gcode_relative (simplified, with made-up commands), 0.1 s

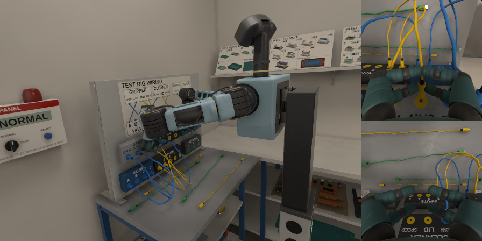R 436 5 274, 0 0 -100, 0 100 0, 20, tips 19 -18 109, 19 18 109, -19 18 109, -19 -18 109. L 520 222 214, 0 0 -100, -1 100 0, 0, tips 19 4 106, 19 -6 107, -19 -11 108, -19 11 107. Base. Camera -189 874 602, 60 -76 -23, -79 -60 -8

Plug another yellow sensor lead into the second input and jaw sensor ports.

T1 G91 G1 X0.0 Y0.0 Z0.0 A0.0 B0.0 C0.0 S20.2
T2 G91 G1 X2.7 Y-0.2 Z0.3
